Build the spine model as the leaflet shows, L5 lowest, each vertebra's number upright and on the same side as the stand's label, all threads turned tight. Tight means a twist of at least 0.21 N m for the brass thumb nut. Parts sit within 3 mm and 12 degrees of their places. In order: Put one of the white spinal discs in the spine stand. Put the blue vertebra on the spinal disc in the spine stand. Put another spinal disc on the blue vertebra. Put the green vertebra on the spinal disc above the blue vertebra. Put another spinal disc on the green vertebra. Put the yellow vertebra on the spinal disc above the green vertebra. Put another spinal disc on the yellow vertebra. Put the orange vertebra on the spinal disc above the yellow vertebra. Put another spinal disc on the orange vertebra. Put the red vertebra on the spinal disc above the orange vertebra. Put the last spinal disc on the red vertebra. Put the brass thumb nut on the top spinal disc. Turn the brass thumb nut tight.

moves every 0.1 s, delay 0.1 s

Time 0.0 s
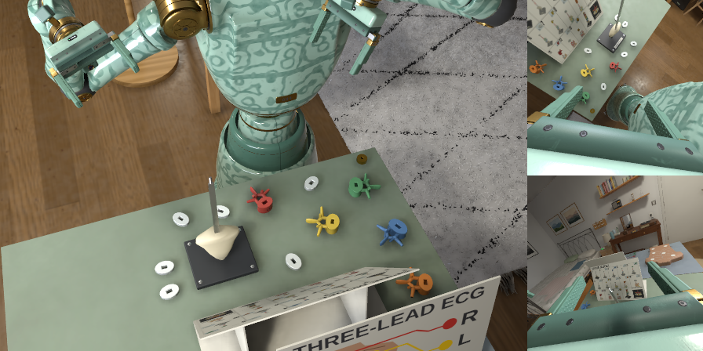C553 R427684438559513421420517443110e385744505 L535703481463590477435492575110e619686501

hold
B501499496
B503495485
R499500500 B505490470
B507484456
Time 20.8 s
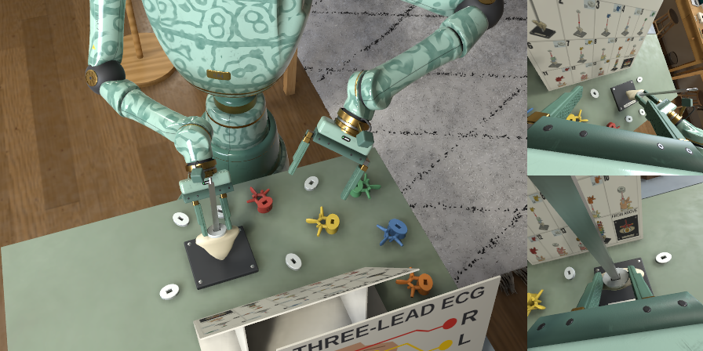C553 R472777418522568431405500470045e404737502 L522736422451574454413457524110e606680489

L469483505512495525500e496510497
L469479503513493527500e497508497
L469474501515492528500e497510497
L471469497516492530500e497512497
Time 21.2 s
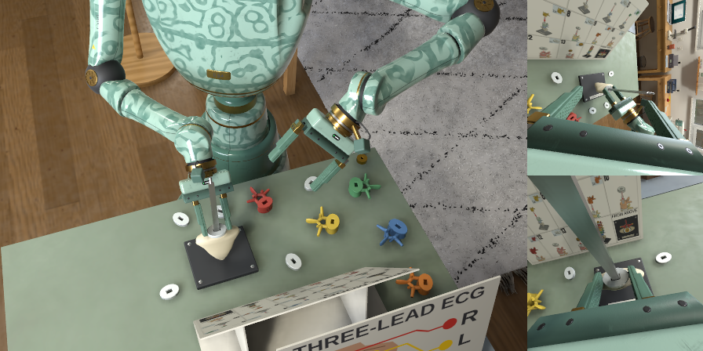C553 R472777418522568431405500469045e404737502 L509727424429559461435424504110e605684488

L476465493516490532500e497512499
L481461489517488534500e497512500
L487458484519486536500e497513501
L495458479520485537500e496515501
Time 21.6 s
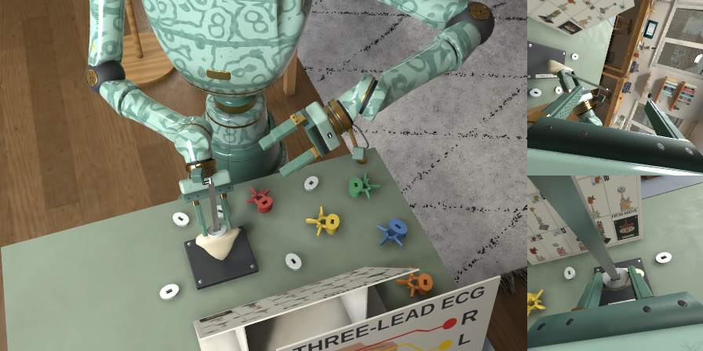C553 R472777418522568431405500469045e404737502 L501713421415534461472406478110e604688487

L504459473521483537500
L514461468522482538500
L524466465523480538500
L535474463524479539500
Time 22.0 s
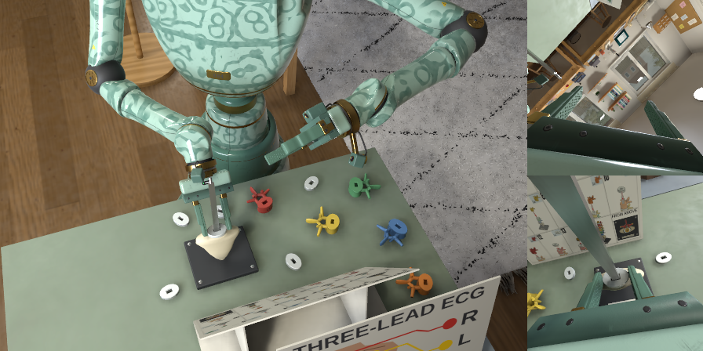C553 R472777418522568431405500469045e404737502 L504697409416503445531420449110e603694488

L545482461525478539500e497519510
L553493462526477539500e497519511
L560504465528476538500e497517512
L565516470529475537500e497516514
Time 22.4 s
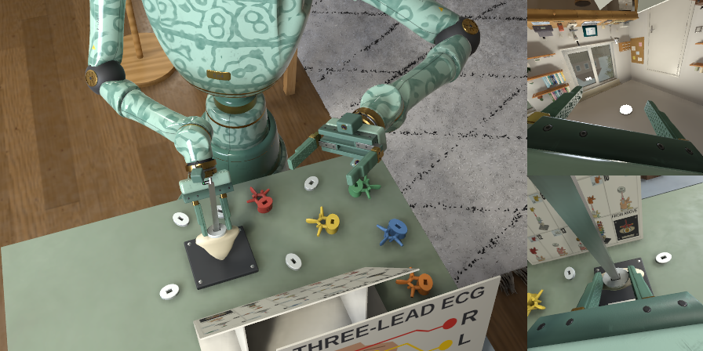C553 R472777418522568431405500469045e404737502 L527691391446489417583481448110e602702493

L567528477529475537500e497516515
L567537485529475536500e497516517
L565546494530476535500e498515518
L560551503530477534500e498513519
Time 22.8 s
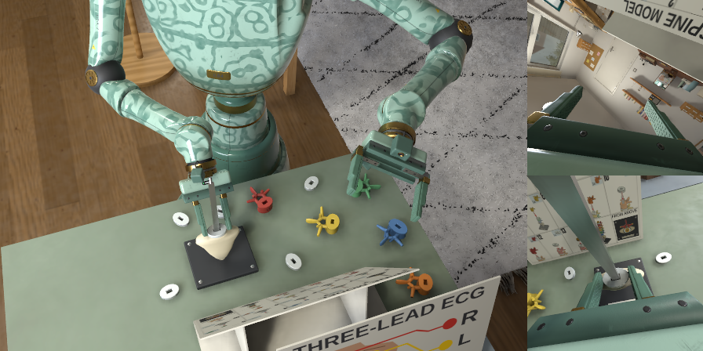C553 R472777418522568431405500469045e404737502 L551702384476506403590537479110e601707498

L555554513529478534500e498512520
L548554521529479533500e498510521
L541553529528480532500e498509521
L535550535527481531500e499507522
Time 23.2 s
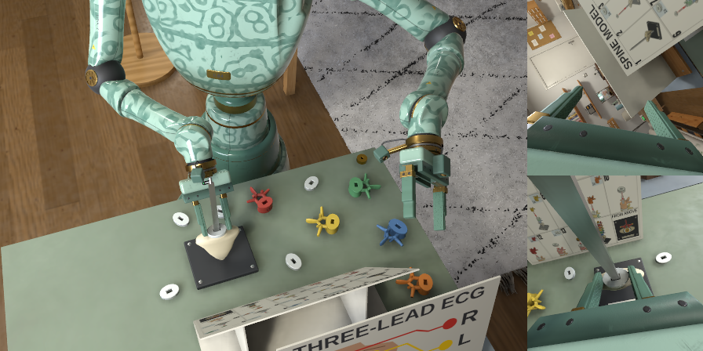C553 R472777418522568431405500469045e404736502 L576727392494544410555576534110e601712509

L529545539526482530500e499505522
L524538542525483530500e500503522
L520531544523483530500e500501522
L516525545522484529500e500500522
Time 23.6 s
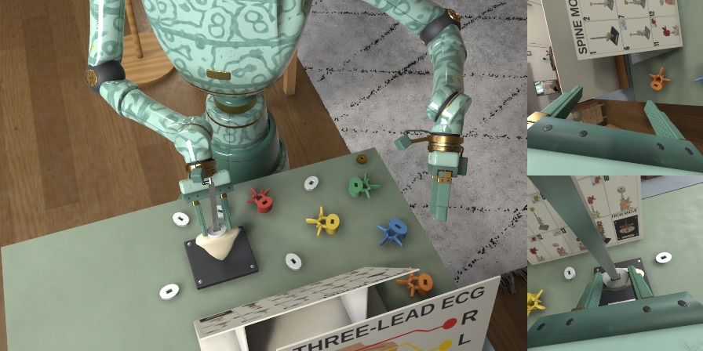C553 R472777418522568431405500470045e404737502 L586742407490567427514574566110e600714517

L514517544520485527500e500498522
L512511542518485526500e500497521
L510504540516485524500e500496521
L509500538514486523500e501494520
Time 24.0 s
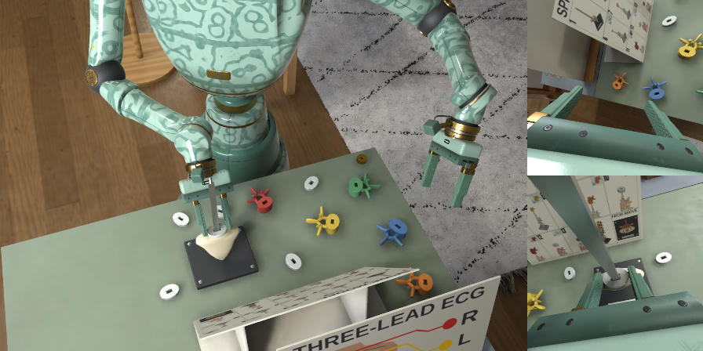C553 R472777418522568431405500470045e404736502 L592749427474579444467547582110e600713529

L509496535513488521500e501494519
L508493531511489519500e500494516
L507491527509491516500e500494515
L506490524508492514500e500494514
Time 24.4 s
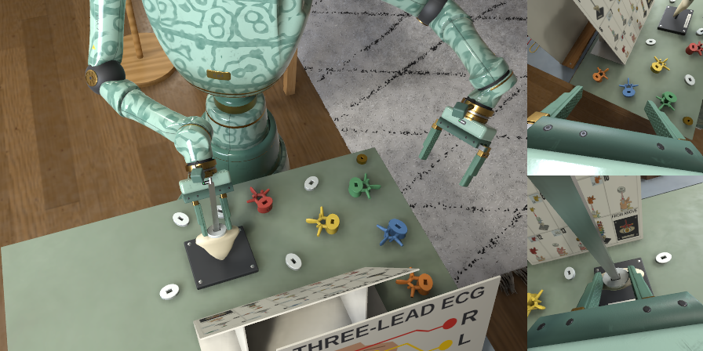C553 R472777418522568431405500470045e404737502 L595746439461578451446524581110e600712535

L505490521507493513500e500494512
L504490518506494511500e500494510
L503491515504496508500e500495509
L503493511503497506500e500497507
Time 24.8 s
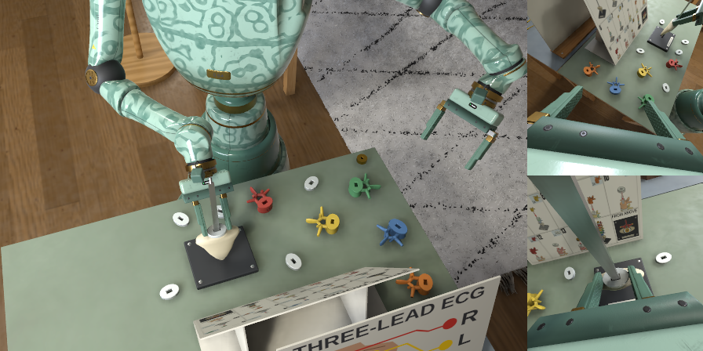C553 R472777418522568430405500470045e404736502 L598742449452575454435505576110e600709542

L502494508502498505500e500498504
L501496505502499503500
L501498502501499501500
hold
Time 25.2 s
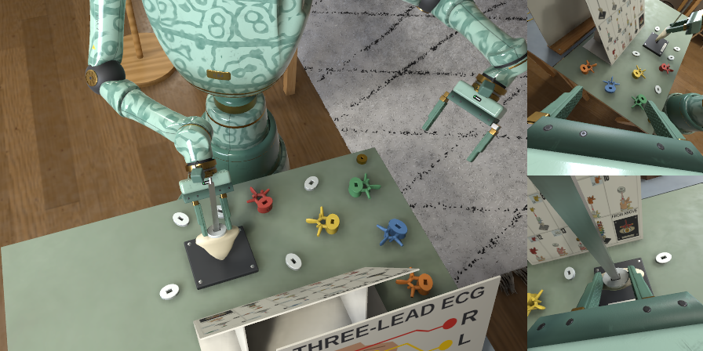C553 R472777418522568430405500470045e404737502 L598740451449573455433500575110e600708543

hold
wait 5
R499503500501501500516 L496509496500500500464
R499502501 L491520492
R497496506 L486532488
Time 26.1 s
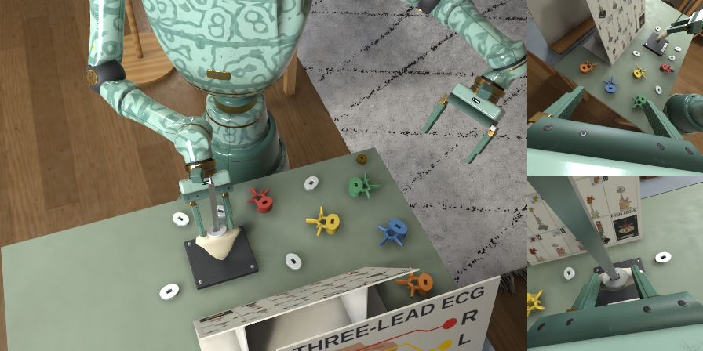C553 R472777418522569431405500470061e404737502 L597744449449573455433500574075e599710542

R492489512 L483540485
R481482515 L479548483500500500500e485528484
R469479515500500501500e473501515 L477553482e481531481
R458479509501503502500 L477556481e479531480
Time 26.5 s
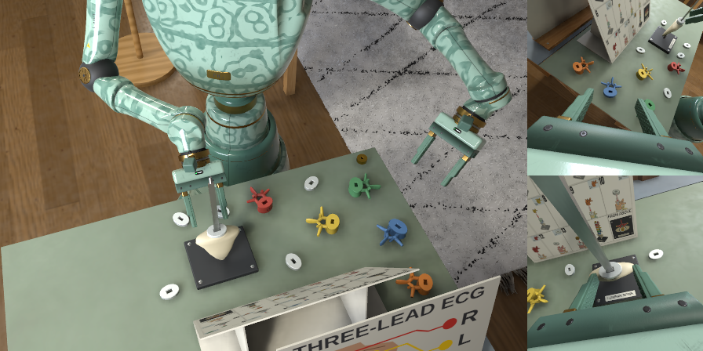C553 R466772423522569431404500470061e399737505 L590761443449573455433499574074e596717538

R450482503503506502500 L479556482500501499500e478529479
R446484495504508502500 L482551485
R444485489504510502500 L485543488
R445485484504511502500 L489534492
